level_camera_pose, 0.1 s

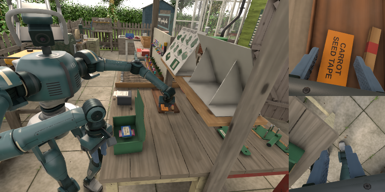R -146 486 400, 0 100 0, -48 0 -88, 30. L 186 618 990, 1 83 56, 100 0 -1, 65. Base. Camera 648, 2 48 88, 100 -5 0
R464622350500600500452500412030 L546654497501583556600500499065 B500500500

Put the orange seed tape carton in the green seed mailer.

R464621350 L546657497501583556600500499065
